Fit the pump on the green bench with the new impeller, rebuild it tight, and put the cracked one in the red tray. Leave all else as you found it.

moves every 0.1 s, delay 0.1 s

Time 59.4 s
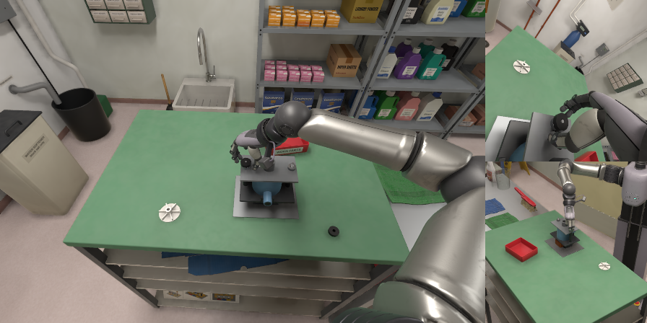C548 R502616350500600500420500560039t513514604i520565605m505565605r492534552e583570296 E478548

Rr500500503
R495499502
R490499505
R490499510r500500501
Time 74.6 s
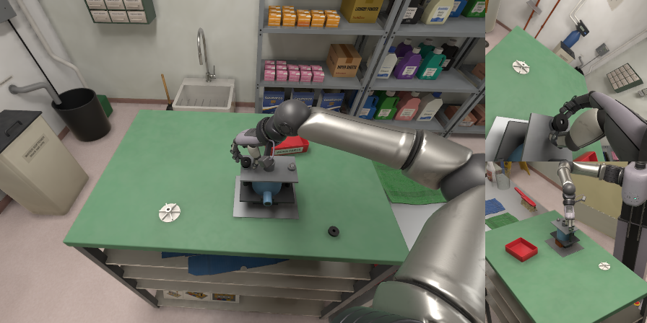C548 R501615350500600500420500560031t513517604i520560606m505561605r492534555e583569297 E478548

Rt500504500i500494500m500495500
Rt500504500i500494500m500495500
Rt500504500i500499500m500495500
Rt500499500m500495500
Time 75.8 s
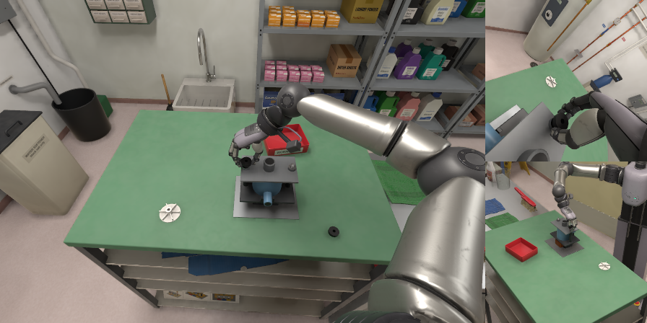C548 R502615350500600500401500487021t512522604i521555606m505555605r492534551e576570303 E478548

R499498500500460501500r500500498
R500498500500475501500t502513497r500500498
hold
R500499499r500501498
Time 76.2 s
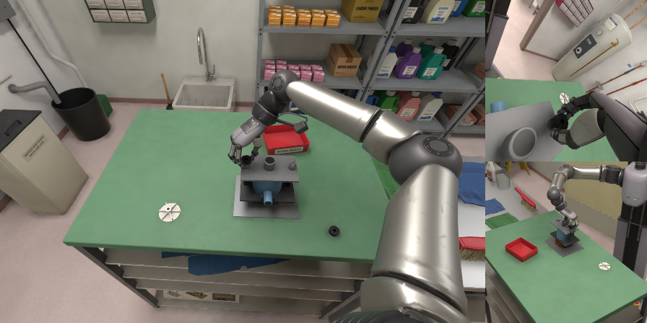C548 R502614350499600500412499452021t513522604i521554606m506555605r492534549e569570308 E478548

hold
hold
R500492499500501499500
R498484498500503499500r500501499
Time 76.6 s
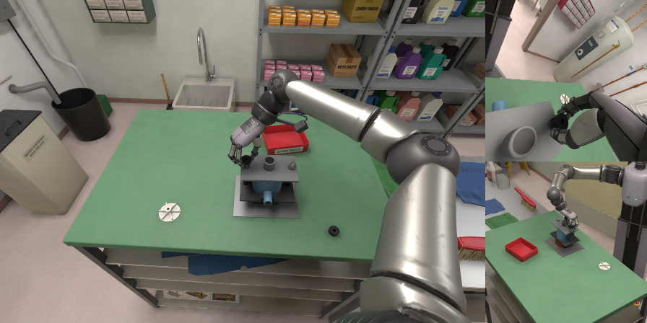C548 R502614350499600500412499452021t513522604i521554606m506555605r492535548e568570308 E478548

R491479490500508500500
R483480480501514500500
R474489469501519500500t502509498i498494499m499495498
R469499463500522500500e516499490
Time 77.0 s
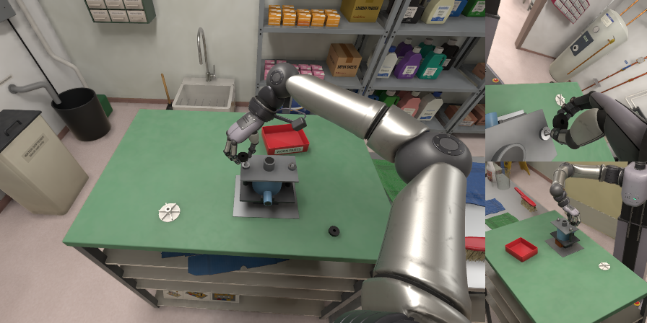C548 R497608345500600500406500465021t513521604i521554606m505555605r492536547e571567306 E478548

R467511462500524500500t502510498e513503492
R467520463500524500500t501512497i499492498
R470529466500524501500t501513497m500495498
R472534468500524501500t501514496i499491497m500494498
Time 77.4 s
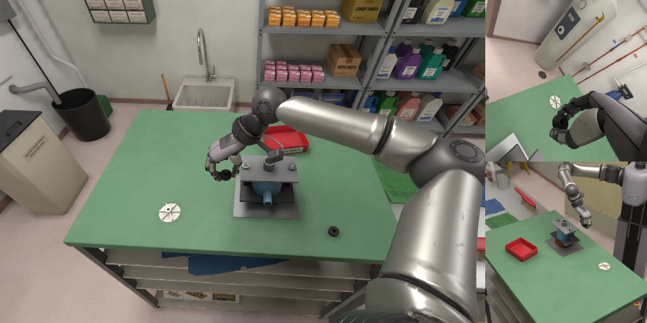C548 R486614333501600501400501492021t513521604i520554606m505554605r492536547e575568304 E478548

R477539472499524501500
R480543477499524501500
R485547483500524501500t501514497i498492498
R489550487500524500500e491513508
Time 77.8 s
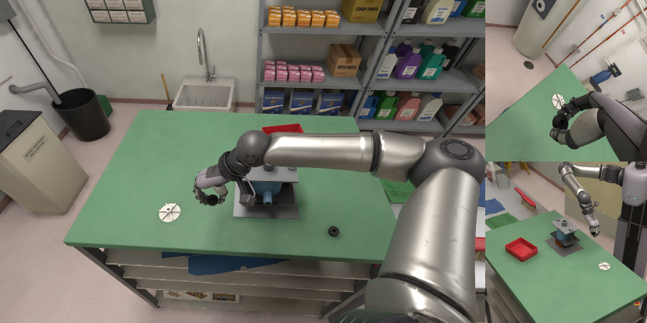C548 R480629325500600500402500520021t513521604i520554606m505554605r492536547e573569305 E478548

R493551492500524500500e488520509
R496550495500523501500e490525508
R498543498500520501500
R499534499501515501500
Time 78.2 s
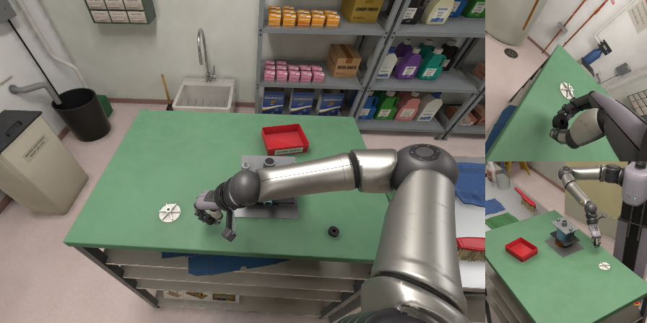C548 R478645323500600500411500545021t513521605i520554606m505554605r492536547e569576308 E478548

R499523500501510500500
R499516500
hold
R499503500500500500500
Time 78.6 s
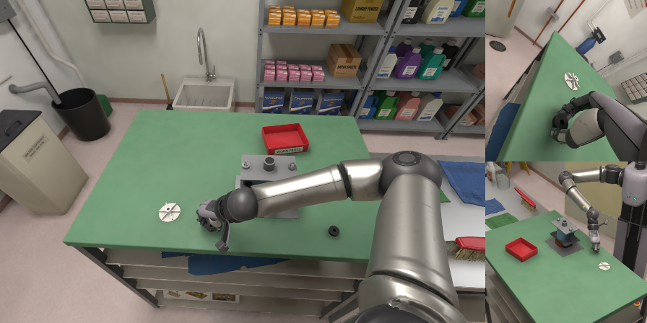C548 R478652323500600501415499553021t513521605i520554606m505554605r492536547e568580309 E478548

hold
hold
hold
R500502499t500507499i500496499m500497499
Rt500501500i500500501m500499500
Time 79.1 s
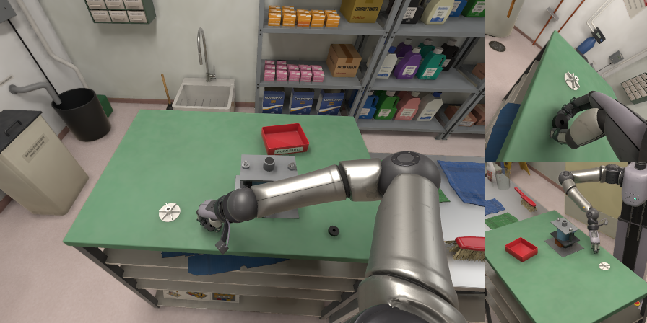C548 R478652324499600500415499553021t513521605i520554606m505554605r492536547e568580309 E478548

Rt500499500i500502500m500502500
Rt500497500i500503500m500503500
R500502500t500497500i500505500m500504500
Rt500493500i500511500m500508500r500499502
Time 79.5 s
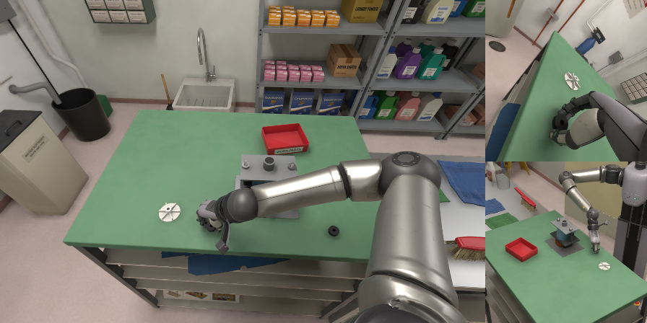C548 R478652323499600500415499553025t513519605i520556606m505557605r492536547e568580309 E478548

Rt500491500i500513499m500507500r500499504
Rt500491500i500512499m500505500r500499504
Ri500507499r500499505
Rt500494500i500499500r500499504
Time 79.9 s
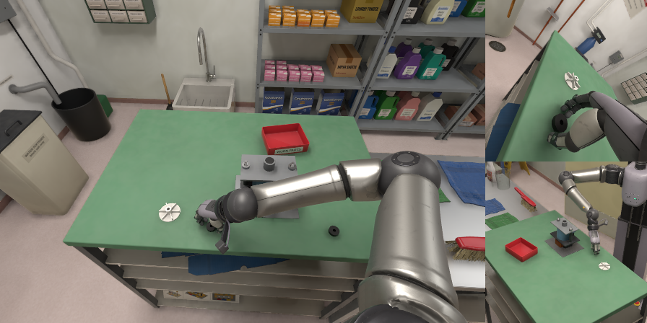C548 R478652324500600500415500553041t513513605i520569605m505564605r492534551e568580309 E478548

R500497499t500495499i500496500r500499504
R500489499t500499500i500497500
R500476500500501500500t500506500m500499500
R501462500500503500500t500512499i500498500m500496499r500501499
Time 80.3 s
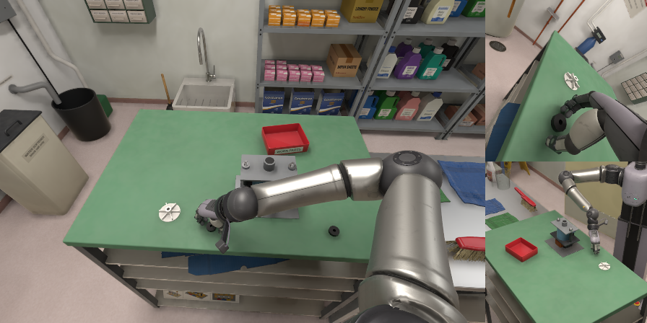C548 R478649323500600500415500553041t513511604i520566605m505564605r492533555e568578308 E478548

R503451502500504500500t500503500i500499500m500501500r500500501
R507444504500505500500r500500501e515479490
R511441507500506500500r500500501e516480488
R516440510500506500500e519482485
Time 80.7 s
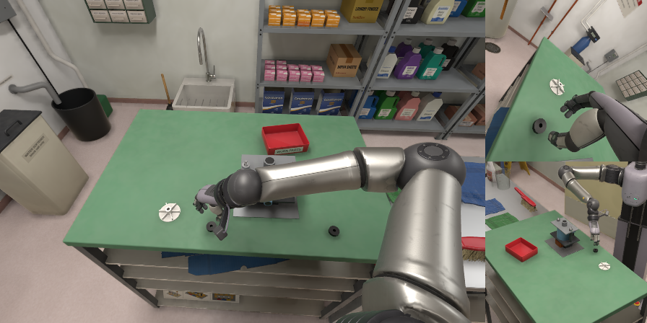C548 R480632325499600500418499557037t513515604i520565605m505565605r492534556e573572305 E478548

R522443514500507499500e521484483
R528447518500506499500
R534452522500506500500
R540458526500506500500
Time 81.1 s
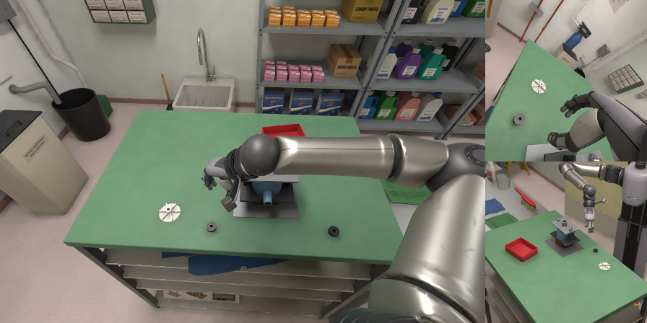C548 R489613331500600500423500563038t513514604i520565605m505565605r492534556e580567299 E478548

R544467529500507500500
R547476532500507500500
R548486533500507500500
R548497532500506500500
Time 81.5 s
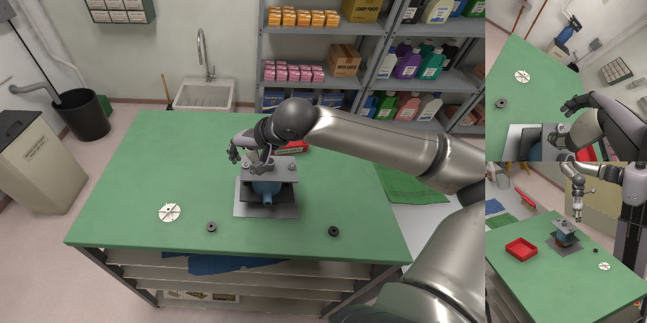C548 R504604342499600500428499569038t513514604i520565605m505565605r492534556e588568291 E478548

R541507527500505499500
R529514519500504499500
R515514510
hold
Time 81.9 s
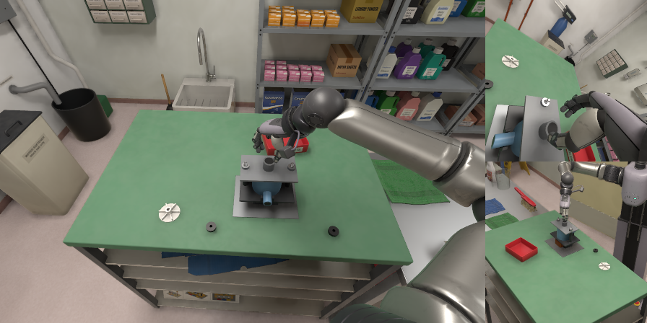C548 R516607349500600500432500573038t513514604i520565605m505565605r492534556e591571287 E478548

R501503501
hold
hold
hold
R499505500
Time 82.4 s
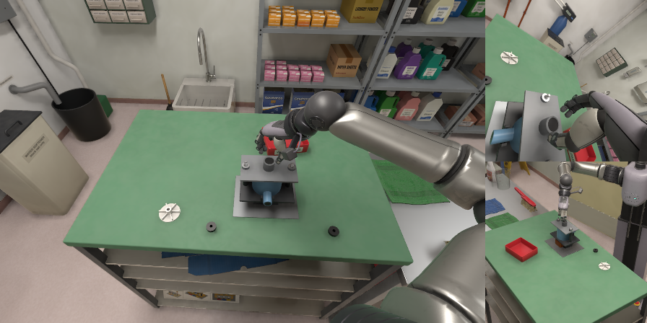C548 R517608349500600500432500573038t513514604i520565605m505565605r492534556e591571287 E478548

R499511500
R499517500
R499519500
R499518499
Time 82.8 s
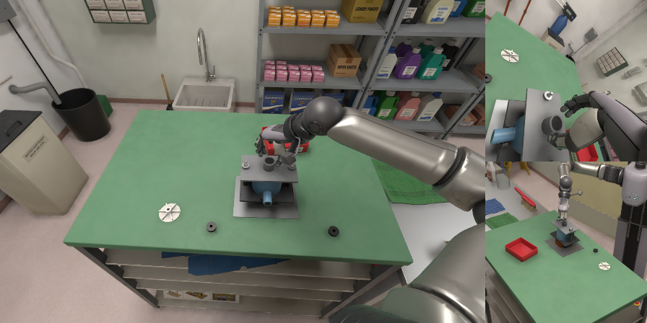C548 R517613350500600500432500573038t513514604i520565605m505565605r492534556e591572287 E478548

R499515499
R499509499
hold
hold
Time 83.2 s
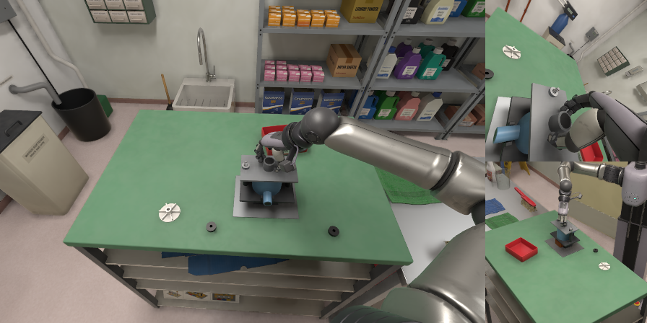C548 R517617350500600500432500573038t513514604i520565605m505565605r492534556e592573287 E478548

hold
Rt500504500i500496500m500496500
Rt500505500m500495500
Rt500505500i500496500m500495500
Rt500504500i500496500m500495500
Rt500504500i500496500m500495500
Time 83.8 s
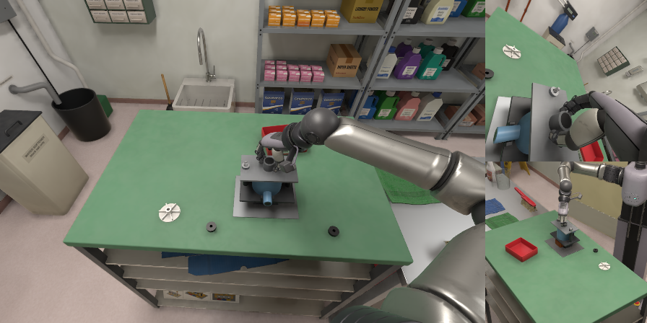C548 R517617350500600500432500573029t513519604i520560605m505560605r492534556e592573287 E478548

Rt500504500i500496500m500495500
Rt500503499i500499500m500499499
Rt501509498i499497499m500497498r500500498
Rt501516495i499494498m500494497
Rt501516495i499493498m500492497r500500497
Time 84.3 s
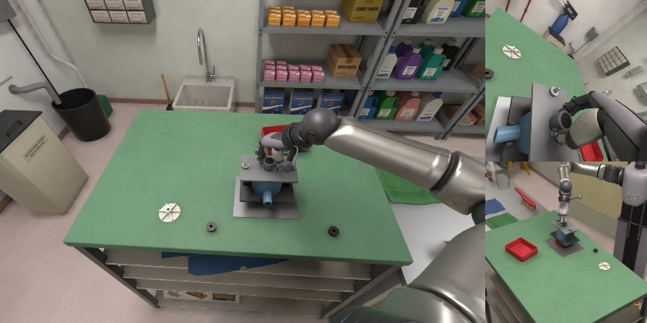C548 R517617350500600500432500573024t513522604i520558605m505557605r492534554e591573287 E478548

Rt501516495i499492498
Rt501515496m500492497r500500498
Rr500500498
Rr500500498
hold
Rr500500498
hold
R499496499
R499490499m500492498r500501498
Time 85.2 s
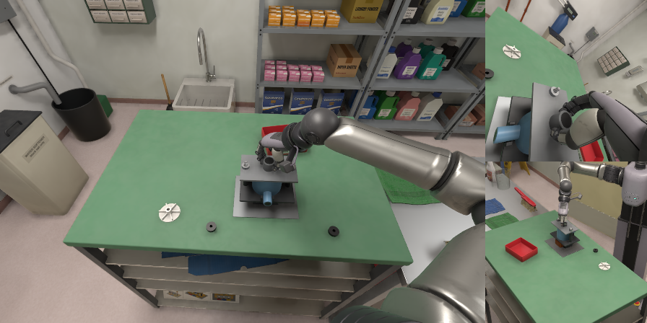C548 R517617350500600500432500573024t513522604i520558605m505557605r492534549e592573287 E478548

R499484499
R499481499
R499479499
R500478499500501500500r500501499
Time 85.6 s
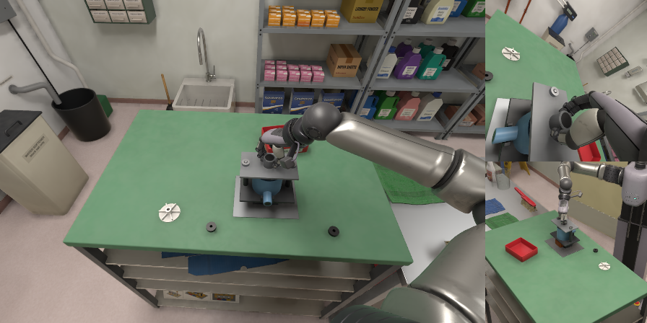C548 R517613350500600500432500573024t513522604i520558605m505557605r492535548e591572287 E478548

R505473499
R515467498500502500500
R531466496500503500500
R547471494500503500500
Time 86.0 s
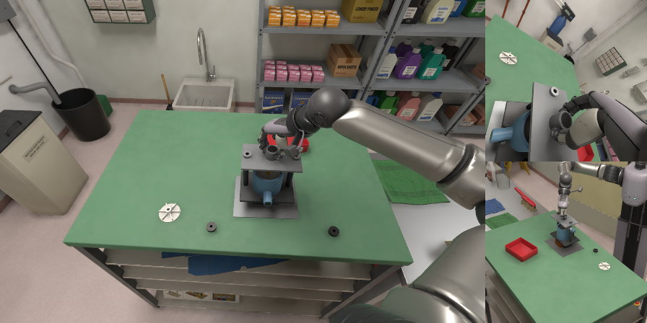C548 R520603349500600500433500574024t513522604i520558605m505557605r492536547e593571285 E478548

R560482492500503500500
R566493492500503500500
R568504492500504500500e517521461
R567512492500504500500
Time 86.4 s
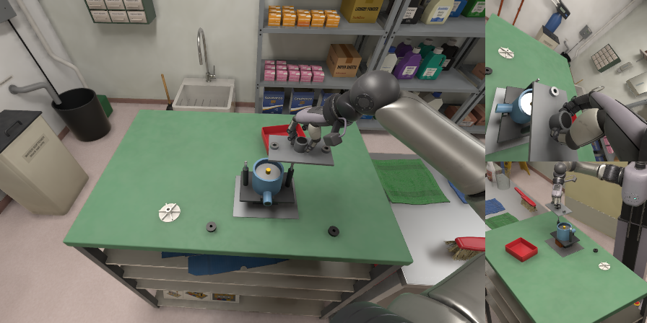C548 R539598347499600500436499577024t513522604i520558605m505557605r492536547e599578273 E478548

R565521492500504499500
R562528493500503499500
R555537494500503499500
R547547495500504499500
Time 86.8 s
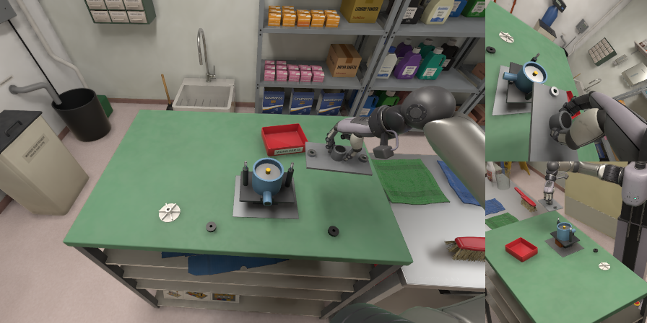C548 R562605345499600501439499579024t513522604i520558605m505557605r492536547e602585260 E478548

R535556496500504499500
R521563497500504500500
R509566498500503500500
R502567499500504500500
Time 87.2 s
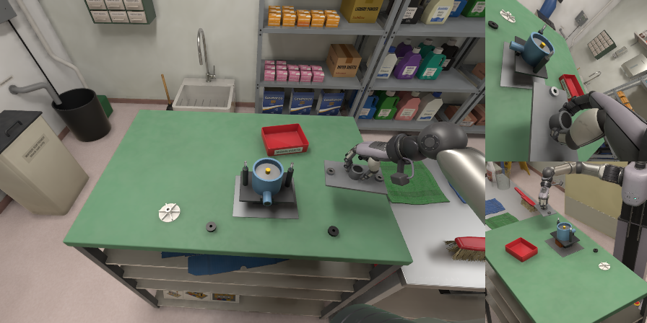C548 R573625344500600500443499582024t513522604i520558605m505557605r492536547e603588253 E478548

R500561500
R499551500500503499500
R499537500
R499524499
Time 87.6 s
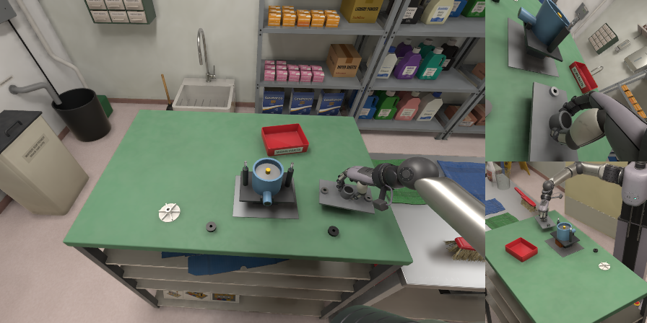C548 R574645344500600500446500584024t513522604i520558605m505557605r492536547e602588254 E478548

R498513499
hold
hold
R499499500
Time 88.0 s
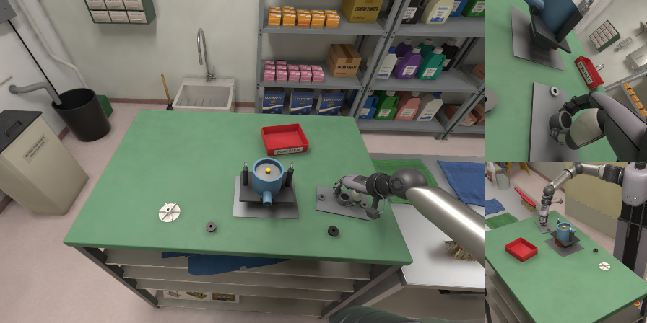C548 R574650344500600500446500584024t513521604i520558605m505557605r492536547e602588255 E478548

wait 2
R499500500t501508498i500496499m500496498
Rt499500500i500499500m500499500
Rt500499500i500502500m500502500
Rt500498500i500503500m500503500
Rt500497500i500504500m500504500
Rt500492500i500508500m500509500r500499502
R499499500t500484500i500516500m500516500r500499504
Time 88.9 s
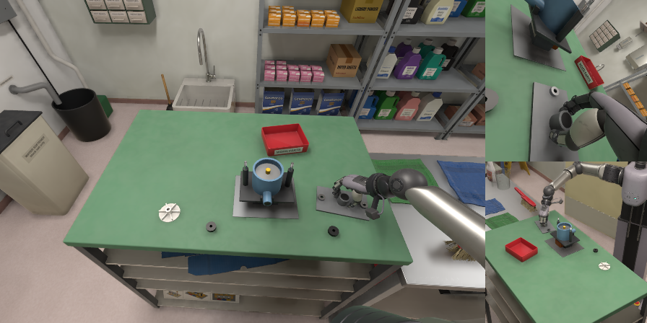C548 R574650344500600500446500584034t513516604i520563605m505563605r492536547e602588255 E478548

Rt500478500i500522500m500522500r500499505
Rt500478499i500520499m500522500r500499505
Rr500499504
Ri500505499r500499503
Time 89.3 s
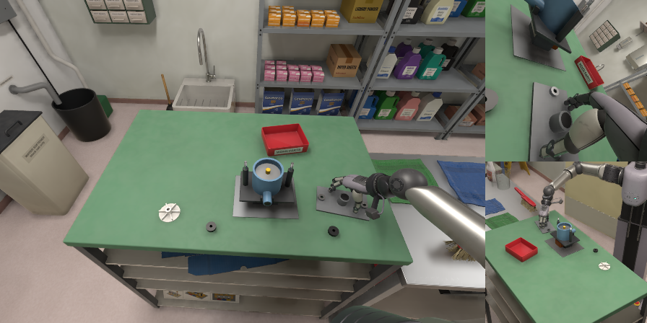C548 R574650344500600500446500584081t513491604i520587605m505588606r492534553e602588255 E478548

Rr500500502
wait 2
R499495500
R499486500
R499475500500502500500e500503494
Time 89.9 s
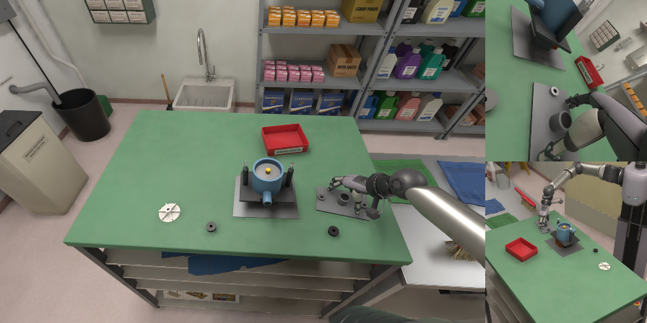C548 R574649344500600500446500584081t513490603i520589604m505590605r492534555e602588255 E478548

R498466500500505500500
R492457500500510500500
R485448501500515500500
R474443502500520500500
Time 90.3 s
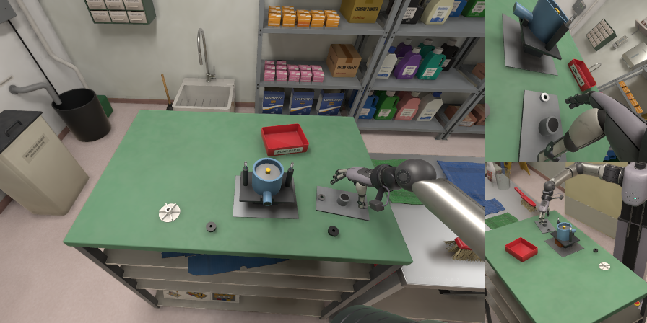C548 R573638344500600500452500588081t513490603i520589604m505590605r492534555e603588252 E478548

R464443504500522500500
R454448505500524500500
R448454506500524500500
R442460506500524500500
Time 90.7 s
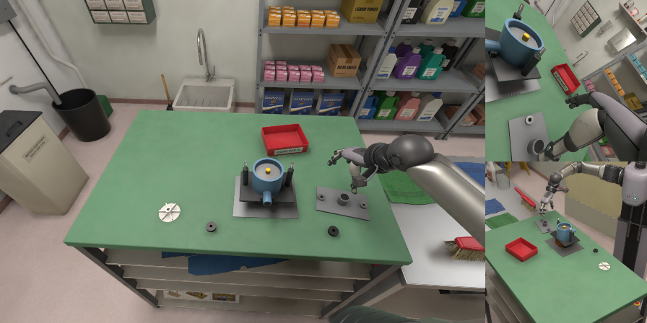C548 R561619345501600500476500597081t513490603i520589604m505590605r492534555e602584260 E478548

R438465507500524501500
R435471507500524501500
R433477507500524501500
R432487506500523500500
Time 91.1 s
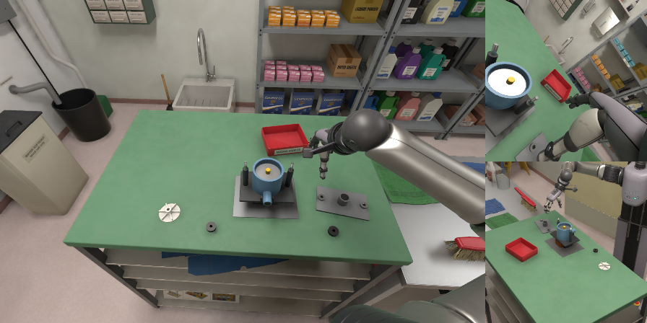C548 R540608347500600500504500600081t513490603i520589604m505590605r492534555e596575280 E478548

R433497506500523500500
R443507505501520500500
R460515503501516500500
R478516501501511500500
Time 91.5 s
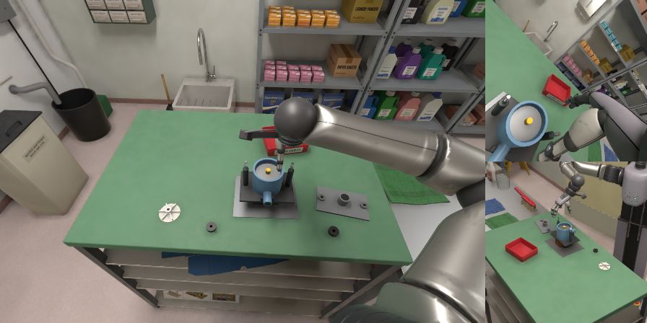C548 R520607349501600500529500596081t513490603i520589604m505590605r492534555e581566298 E478548

R491510500
R497504499500502501500
hold
hold
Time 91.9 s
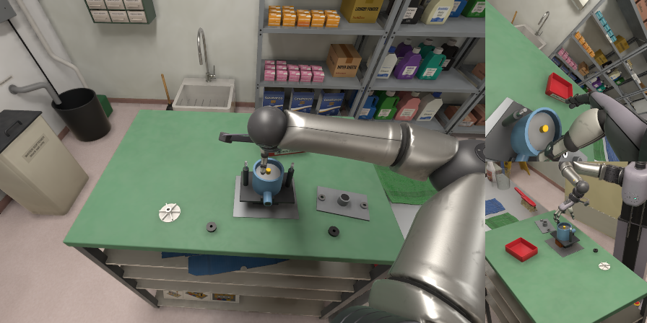C548 R516611350500600500536500593081t513490603i520589604m505590605r492534555e579566300 E478548

hold
hold
Rt500497499i499504498m500501499r500500501
Rt500490495i499511494m500507496r499501513
Rt499485491i498517489m499515491r498521536
